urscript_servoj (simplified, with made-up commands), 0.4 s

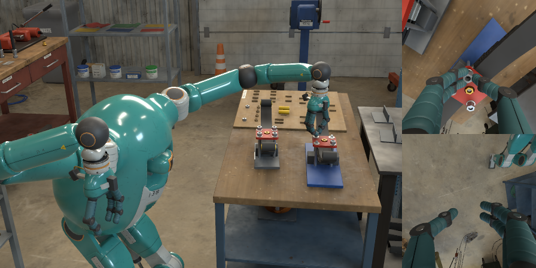R joints 115 136 -63 122 121 -108 -71, 267 -460 233, 0 0 -100, 0 100 0, 40, tips 0 -29 145, 12 28 146, -12 28 146. L joints 101 83 -60 70 -86 101 64, 566 467 130, 0 0 -100, 60 80 0, 6, tips 0 13 145, 12 -9 147, -12 -11 146. Torso joints 383. Base. Camera 896 -1214 886, -40 82 -41, 91 42 -4
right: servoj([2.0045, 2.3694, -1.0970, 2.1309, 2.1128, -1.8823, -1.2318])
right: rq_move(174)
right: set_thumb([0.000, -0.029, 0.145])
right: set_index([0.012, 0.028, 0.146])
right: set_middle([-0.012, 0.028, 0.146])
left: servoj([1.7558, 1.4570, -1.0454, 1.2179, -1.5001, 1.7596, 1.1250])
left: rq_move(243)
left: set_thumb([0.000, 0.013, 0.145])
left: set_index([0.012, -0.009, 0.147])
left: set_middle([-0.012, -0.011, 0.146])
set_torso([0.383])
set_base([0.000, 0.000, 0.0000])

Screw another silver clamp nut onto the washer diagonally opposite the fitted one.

right: rq_move(173)
right: set_middle([-0.012, 0.027, 0.146])
left: servoj([1.7620, 1.4504, -1.0530, 1.2146, -1.5028, 1.7624, 0.2849])
left: rq_move(255)
left: set_thumb([0.000, 0.001, 0.140])
left: set_index([0.012, -0.002, 0.145])
left: set_middle([-0.012, 0.000, 0.141])
